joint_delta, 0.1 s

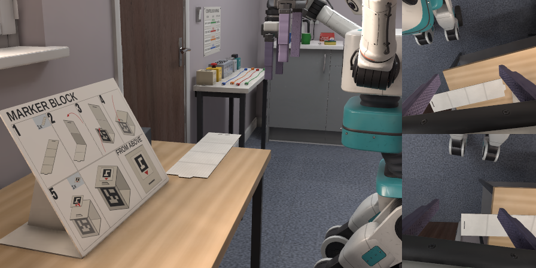R joints 120 14 -88 93 -60 97 -98, 372 -6 1029, 0 0 -100, 0 100 0, 128. L joints 5 133 37 115 -32 100 -136, 264 263 1118, 0 0 -100, 0 100 0, 128. Torso joints 261. Base. Camera -16 1528 1244, 38 -89 -26, -92 -39 0

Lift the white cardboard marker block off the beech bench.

hold
